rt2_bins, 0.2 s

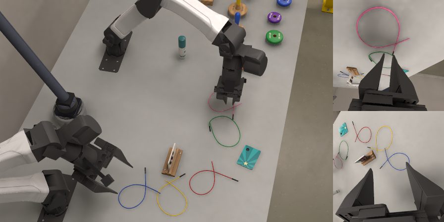R 253 -241 135, 53 14 -84, -32 -88 -35, 75. L 486 131 41, 3 -39 -92, 100 1 3, 18. Camera 544 -771 1278, -16 55 -82, 97 23 -4

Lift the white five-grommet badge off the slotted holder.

0 128 128 128 128 128 128 0 134 124 123 123 130 134 193
